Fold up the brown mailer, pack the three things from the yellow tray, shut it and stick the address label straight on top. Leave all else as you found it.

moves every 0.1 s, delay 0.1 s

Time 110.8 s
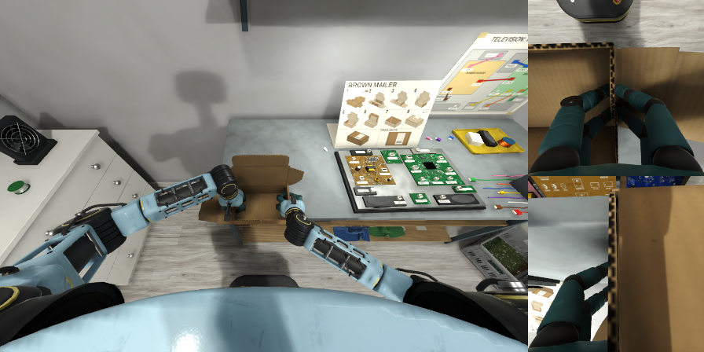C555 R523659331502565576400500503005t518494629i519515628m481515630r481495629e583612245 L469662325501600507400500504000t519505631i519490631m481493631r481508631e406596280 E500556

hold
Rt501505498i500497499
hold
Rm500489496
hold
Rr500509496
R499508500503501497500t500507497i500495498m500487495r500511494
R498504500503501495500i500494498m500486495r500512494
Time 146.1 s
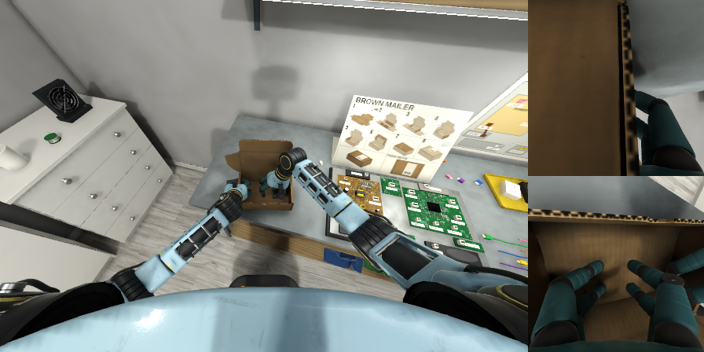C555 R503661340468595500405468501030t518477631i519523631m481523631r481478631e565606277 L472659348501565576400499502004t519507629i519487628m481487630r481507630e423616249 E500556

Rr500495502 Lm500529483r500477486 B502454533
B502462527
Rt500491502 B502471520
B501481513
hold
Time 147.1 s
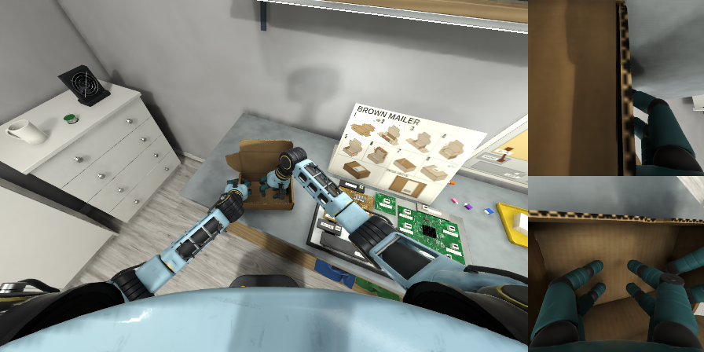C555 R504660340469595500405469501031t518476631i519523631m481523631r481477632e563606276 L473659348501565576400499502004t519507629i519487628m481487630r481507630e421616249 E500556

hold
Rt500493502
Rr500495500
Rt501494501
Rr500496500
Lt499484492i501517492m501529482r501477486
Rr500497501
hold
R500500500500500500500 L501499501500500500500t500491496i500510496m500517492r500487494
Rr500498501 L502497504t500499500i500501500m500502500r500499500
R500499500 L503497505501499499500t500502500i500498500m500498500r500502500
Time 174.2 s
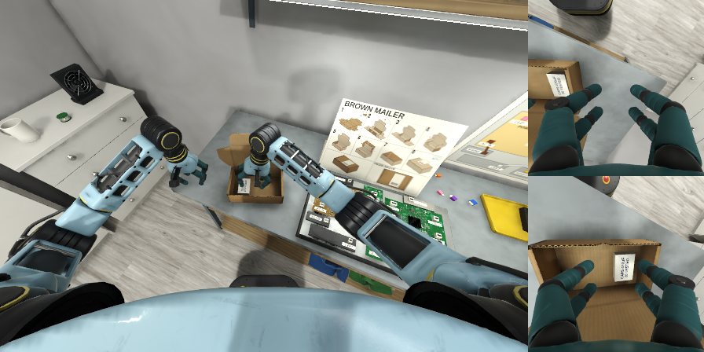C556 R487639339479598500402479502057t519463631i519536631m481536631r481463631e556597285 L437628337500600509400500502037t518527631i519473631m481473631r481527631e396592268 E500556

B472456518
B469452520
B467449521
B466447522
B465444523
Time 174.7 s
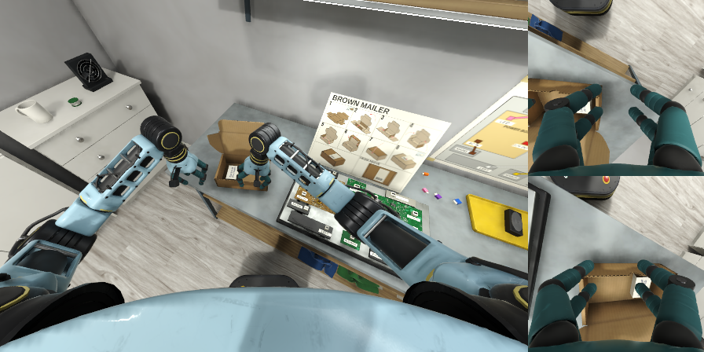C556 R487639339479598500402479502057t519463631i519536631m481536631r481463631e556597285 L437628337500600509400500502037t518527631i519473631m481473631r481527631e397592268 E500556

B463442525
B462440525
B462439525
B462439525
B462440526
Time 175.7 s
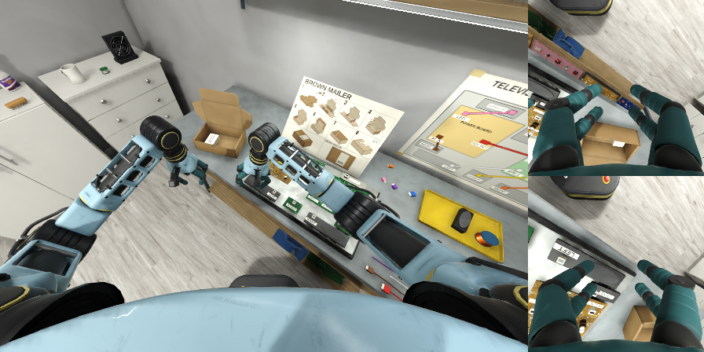C556 R487639339479598500402479502057t519463631i519536631m481536631r481463631e556597285 L436628337500600509400500502037t518527631i519473631m481473631r481527631e397592268 E500556

B469451520
B472455519
B474460517
B477465515
B480469513
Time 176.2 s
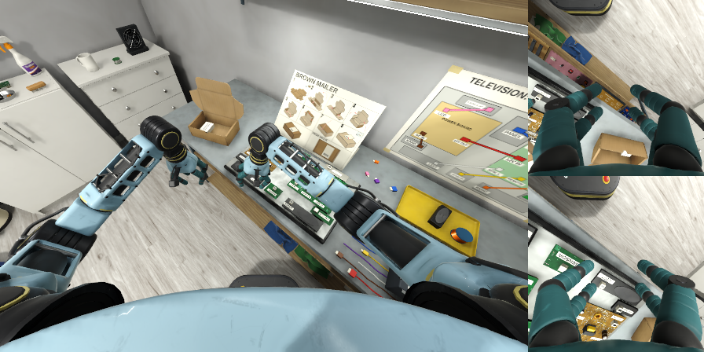C556 R487639339479598500402479502057t519463631i519536631m481536631r481463631e554597286 L436628337500600509400500502037t518527631i519473631m481473631r481527631e395592269 E500556

B483474511
B486479509
B490485506
B494490504
hold
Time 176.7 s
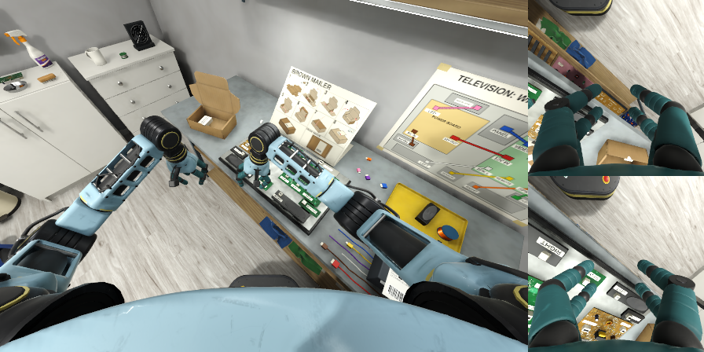C556 R487638339479598500402479502057t519463631i519536631m481536631r481463631e553597287 L436628337500600509400500502037t518527631i519473631m481473631r481527631e394592271 E500556

hold
hold
hold
hold
hold
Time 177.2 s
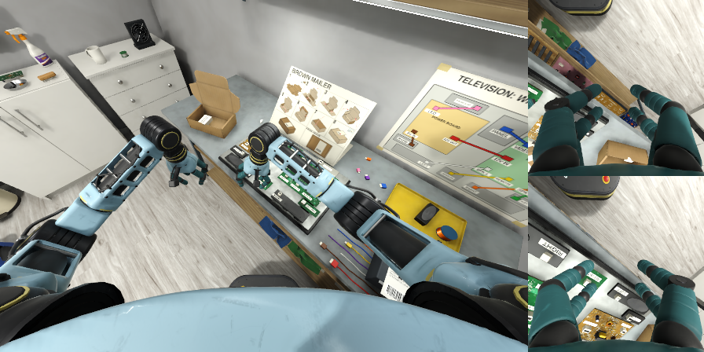C556 R487639339479598500402479502057t519463631i519536631m481536631r481463631e554597286 L437629337500600509400500502037t518527631i519473631m481473631r481527631e395592270 E500556

hold
hold
hold
R528499498500504499500t500495500i500505500m500506500r500495500
R556498497499509498500
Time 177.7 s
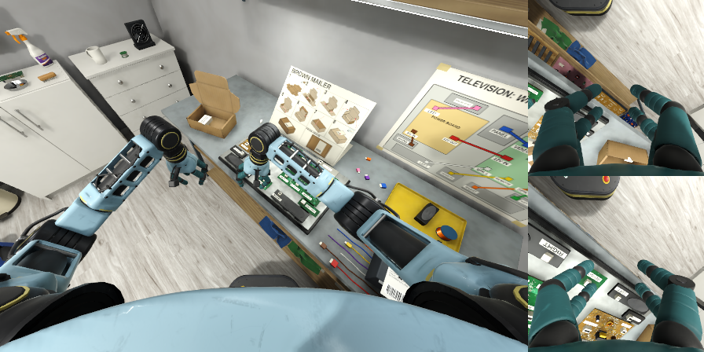C556 R487639339479598500402479502057t519463631i519537631m481536631r481463631e555597286 L437629337500600509400500502037t518527631i519473631m481473631r481527631e395592271 E500556

R579497497499512498500
R587497497498513498500
R589497496498513497500
R589497496498514496500i500501500
R589497496498514496500
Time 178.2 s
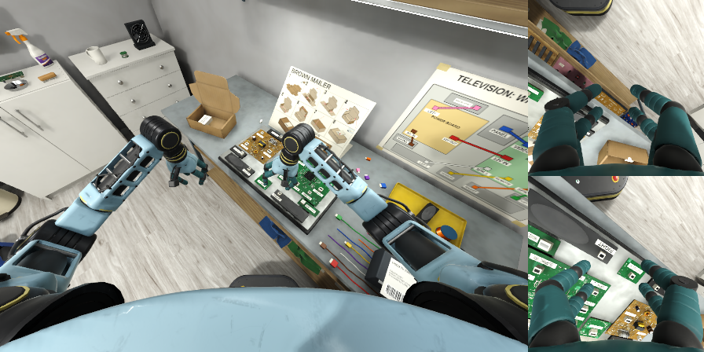C556 R517638338482598502403482518066t519459631i519541631m481542631r481459631e577601278 L436628337500600509400500502037t518527631i519473631m481473631r481527631e394592271 E500556

R589497495498514496500
R589498494498514496500
R589498493498514496500
R589498491498514496500
R588498490498514497500
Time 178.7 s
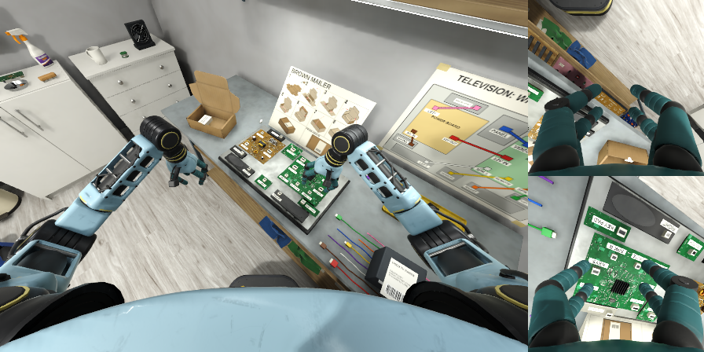C556 R553637335487599503408486537067t519459631i519541631m481542631r481459631e597596266 L436628337500600509400500502037t518527631i519473631m481473631r481527631e394592271 E500556

R587498488498514497500
R587498486498514496500
R587499484498514496500e529479470
R586499483499513496500
R585499481499513496500
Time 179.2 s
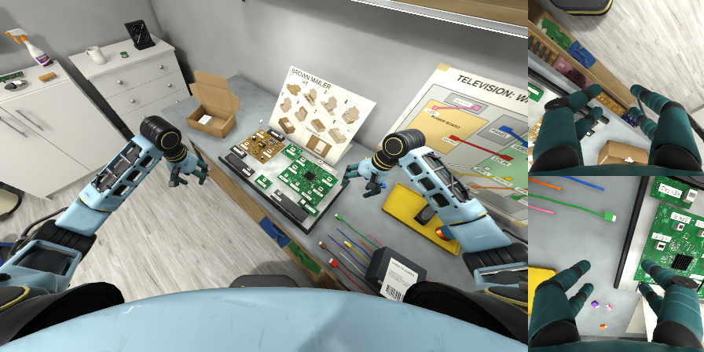C556 R588637330491600503417491555067t519459631i519541631m481542631r481459631e611588253 L436628337500600509400500502037t518527631i519473631m481473631r481527631e394592271 E500556

R585499480498514496500
R585499478498514496500
R585500478498514496500
R584500477498514496500
R584500477499514496500
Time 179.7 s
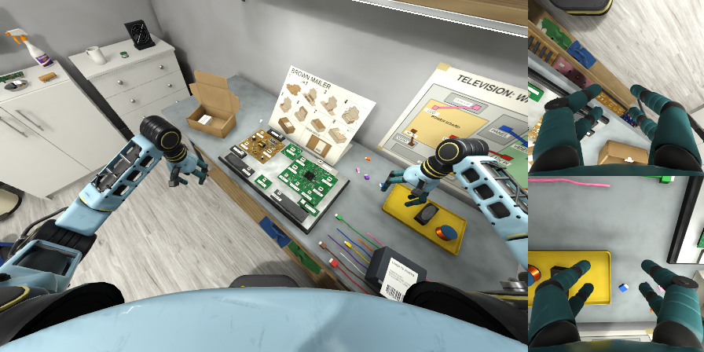C556 R623637322495600502428495569067t519459631i519541631m481542631r481459631e617578244 L436628337500600509400500502037t518527631i519473631m481473631r481527631e394592271 E500556

R584500476499514496500
R580500477498513496500
R558500482
R532500489499505497500
hold
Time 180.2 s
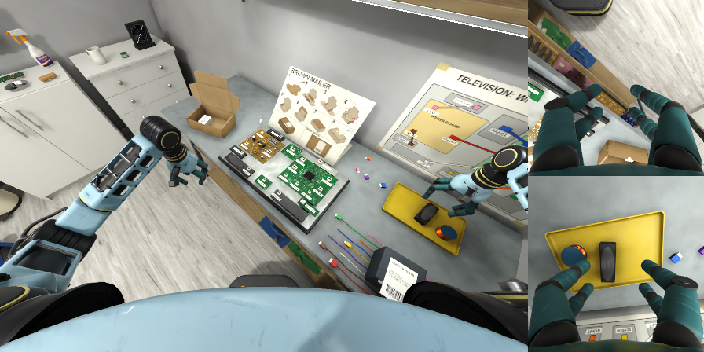C556 R653637313498600500441499580067t519459631i519541631m481542631r481459631e619574245 L436628337500600509400500502037t518527631i519473631m481473631r481527631e394592271 E500556

hold
hold
hold
hold
hold
R497499499
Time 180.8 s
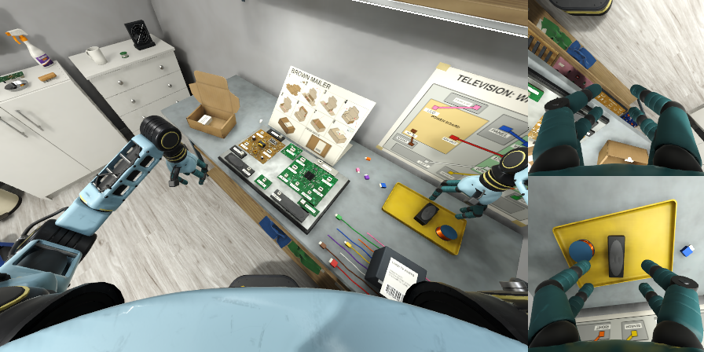C556 R655637313500600500442500581067t519459631i519541631m481542631r481459631e619574245 L436628337500600509400500502037t518527631i519473631m481473631r481527631e394592271 E500556

hold
hold
hold
hold
R501513500t500506500i500495500m500495500r500505500
R502528501
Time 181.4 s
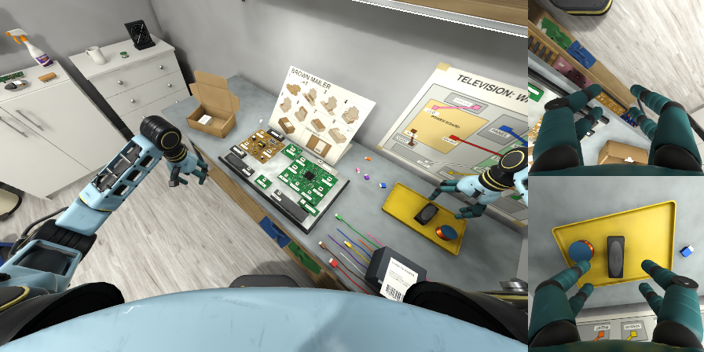C556 R654638313500600500442500581065t519460631i519541631m481541631r481459631e619575245 L436628337500600509400500502037t518527631i519473631m481473631r481527631e394592271 E500556

R503539501500501500500t500505500i500495500m500495500r500505500
R502542501t500505500i500495500m500495500r500505500
R502543500i500495500m500495500r500505500
R501541500t500501500i500498500m500498500r500502500
R500534500t500507499i500489498m500489498r500511498
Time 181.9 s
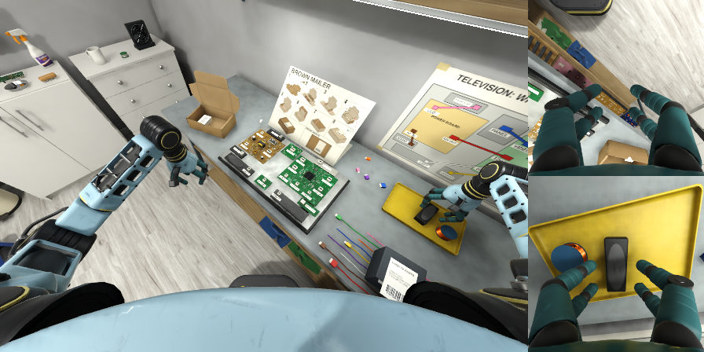C556 R656655313499600500442500582051t519467631i519534631m481534631r481466631e614582252 L436628337500600509400500502037t518527631i519473631m481473631r481527631e394592271 E500556

R499524500t500501500i500499500m500499500r500501500
R499514499t500507499i500489498m500489498r500511498
Rt500498501i500503501m500502501r500497501
Rm500503501
R499500499i500505501r500495501
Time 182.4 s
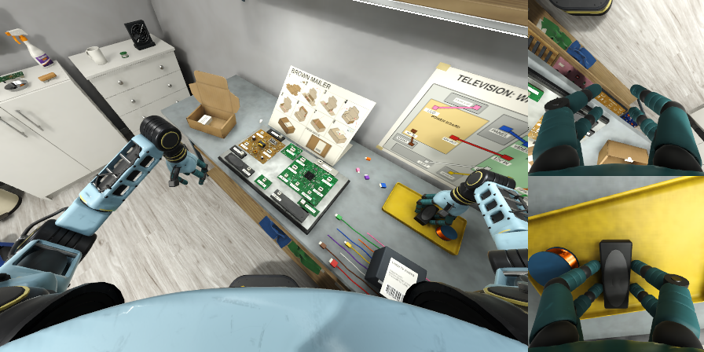C556 R656661313500600500442500582044t519470631i519529631m481529631r481471631e612584254 L436628337500600509400500502037t518527631i519473631m481473631r481527631e394592271 E500556

hold
hold
Rt500505500i500495500m500495500r500505500
hold
Rt500506500i500495500m500495500r500505500
Rt500506500i500494500m500495500r500505500
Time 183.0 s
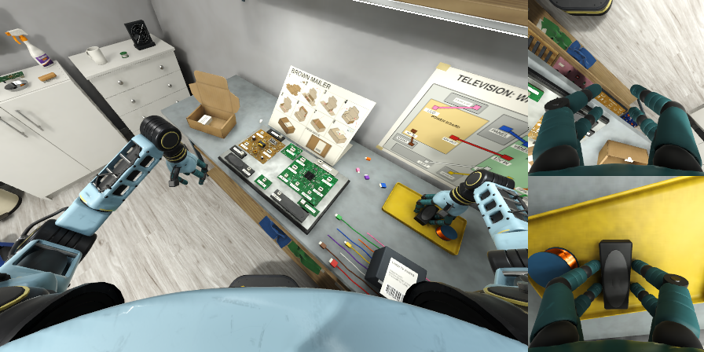C556 R656662314500600500442500582038t519474631i519527631m481527631r481473631e612584254 L436628337500600509400500502037t518527631i519473631m481473631r481527631e394592271 E500556

Rt500506500i500494500m500495500r500505500
Rt500500499i500499500m500499500r500502500
Rt500509497i500486496m500486496r500513496
Rt500518493i500472489m500473490r500526490
Rt500525490i500463482m500464483r500535483
Rr500534484
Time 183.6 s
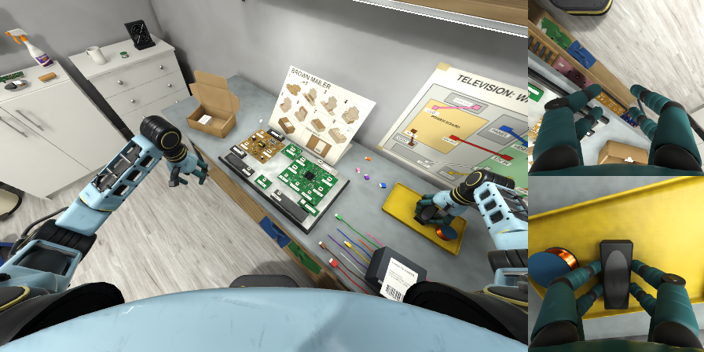C556 R656662314500600500442500582032t519477630i519525631m481525631r481476631e612584254 L436628337500600509400500502037t518527631i519473631m481473631r481527631e394592271 E500556

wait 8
R499498499
hold
hold
R497482500
R492468501
R485459502
R477459503500499500500
